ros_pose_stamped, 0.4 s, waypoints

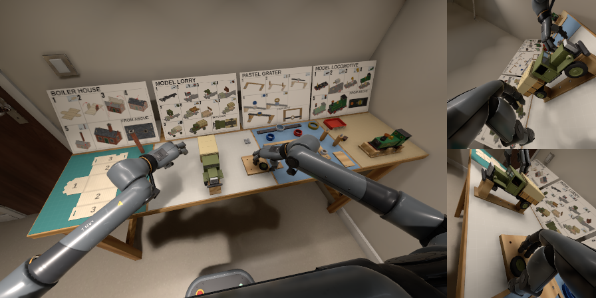R 525 -260 28, 11 -3 -99, 67 74 5, 54, tips 17 11 124, 27 82 125, 6 82 124, -13 40 67. L 561 109 109, 56 -9 -83, -48 77 -41, 51, tips 17 -13 124, 27 -81 125, 6 -80 124, -13 -40 66. Base. Camera 129 -13 609, 66 -11 -74, -16 -99 0
right_pose: {position: {x: 0.5246, y: -0.2603, z: 0.0276}, orientation: {x: 0.361, y: 0.931, z: 0.005, w: 0.056}}
right_gripper: {position: 0.0541}
right_thumb: {thumb_x: 0.0168, thumb_y: 0.0112, thumb_z: 0.1236}
right_index: {index_x: 0.0267, index_y: 0.0818, index_z: 0.1249}
right_middle: {middle_x: 0.0056, middle_y: 0.0817, middle_z: 0.1241}
right_ring: {ring_x: -0.0131, ring_y: 0.0402, ring_z: 0.0667}
left_pose: {position: {x: 0.5613, y: 0.1085, z: 0.1092}, orientation: {x: -0.308, y: 0.904, z: -0.137, w: 0.262}}
left_gripper: {position: 0.0514}
left_thumb: {thumb_x: 0.0170, thumb_y: -0.0127, thumb_z: 0.1239}
left_index: {index_x: 0.0266, index_y: -0.0808, index_z: 0.1251}
left_middle: {middle_x: 0.0056, middle_y: -0.0803, middle_z: 0.1245}
left_ring: {ring_x: -0.0131, ring_y: -0.0401, ring_z: 0.0664}
base: {forward: 0.0000, left: 0.0000, turn_left: 0.000}

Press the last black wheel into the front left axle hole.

right_pose: {position: {x: 0.5245, y: -0.2597, z: 0.0275}, orientation: {x: 0.361, y: 0.931, z: 0.005, w: 0.057}}
right_gripper: {position: 0.0464}
right_thumb: {thumb_x: 0.0168, thumb_y: 0.0161, thumb_z: 0.1236}
right_index: {index_x: 0.0267, index_y: 0.0769, index_z: 0.1248}
right_middle: {middle_x: 0.0056, middle_y: 0.0777, middle_z: 0.1251}
right_ring: {ring_x: -0.0133, ring_y: 0.0404, ring_z: 0.0661}
left_pose: {position: {x: 0.5611, y: 0.1086, z: 0.1094}, orientation: {x: -0.307, y: 0.904, z: -0.137, w: 0.262}}
left_gripper: {position: 0.0519}
left_thumb: {thumb_x: 0.0169, thumb_y: -0.0128, thumb_z: 0.1239}
left_index: {index_x: 0.0266, index_y: -0.0814, index_z: 0.1250}
left_middle: {middle_x: 0.0056, middle_y: -0.0807, middle_z: 0.1244}
left_ring: {ring_x: -0.0131, ring_y: -0.0401, ring_z: 0.0665}
